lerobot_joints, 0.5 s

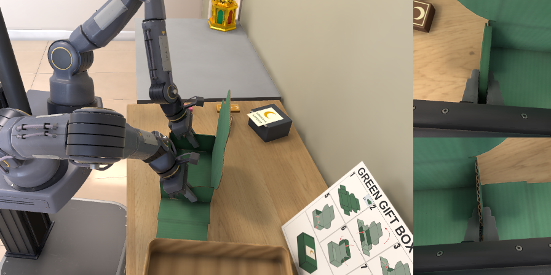R joints 16 54 31 119 -123 46 107, 497 -120 24, 54 2 -84, 3 -100 0, 3. L joints -7 46 9 119 -113 33 117, 486 105 40, 50 1 -87, 3 -100 0, 9. Torso joints 468. Base. Camera 507 -795 842, 1 76 -65, 99 6 9
{"right_j1.pos": 16.4, "right_j2.pos": 53.8, "right_j3.pos": 31.1, "right_j4.pos": 119.3, "right_j5.pos": -123.0, "right_j6.pos": 46.5, "right_j7.pos": 107.3, "right_grip.pos": 2, "left_j1.pos": -7.2, "left_j2.pos": 46.4, "left_j3.pos": 8.7, "left_j4.pos": 119.3, "left_j5.pos": -113.0, "left_j6.pos": 33.1, "left_j7.pos": 116.9, "left_grip.pos": 8, "t1.pos": 468.3, "forward.pos": 0.0, "left.pos": 0.0, "turn_left.pos": 0.0}

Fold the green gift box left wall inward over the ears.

{"right_j1.pos": 16.4, "right_j2.pos": 53.8, "right_j3.pos": 31.1, "right_j4.pos": 119.3, "right_j5.pos": -122.9, "right_j6.pos": 46.4, "right_j7.pos": 107.2, "right_grip.pos": 23, "left_j1.pos": -7.2, "left_j2.pos": 46.5, "left_j3.pos": 8.7, "left_j4.pos": 119.1, "left_j5.pos": -112.6, "left_j6.pos": 33.3, "left_j7.pos": 116.9, "left_grip.pos": 8, "t1.pos": 468.3, "forward.pos": -0.1, "left.pos": -0.1, "turn_left.pos": 0.0}
